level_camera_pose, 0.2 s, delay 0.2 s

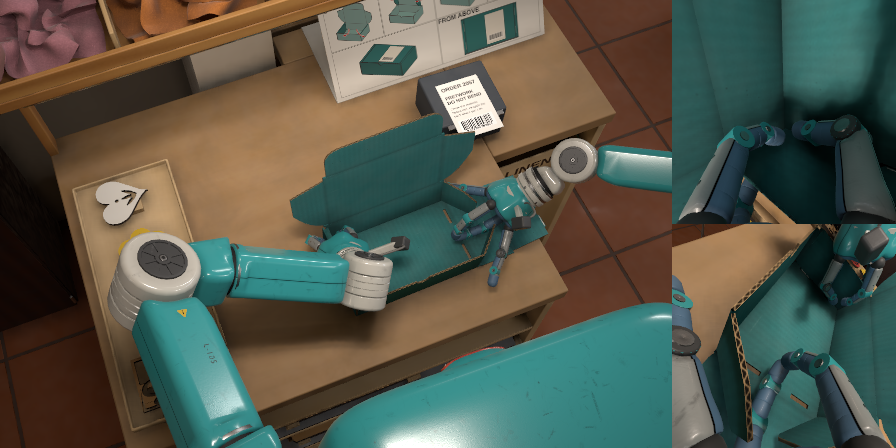R 171 1138 552, -79 53 -32, -37 1 93, 126, tips 0 -96 108, 6 0 122, 0 95 110, -3 0 122. L -34 1142 531, -23 77 59, 86 45 -25, 23, tips 0 19 119, 8 0 120, 0 -18 119, -17 0 119. Base. Camera 1168, -2 89 45, 100 2 0
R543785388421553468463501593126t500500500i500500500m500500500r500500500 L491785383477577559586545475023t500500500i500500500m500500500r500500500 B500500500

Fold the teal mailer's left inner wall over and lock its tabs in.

Rt500500501i488500492m500501499r514500491 L492790383476576560585546476008t500499500i488500494m500505498r504500499
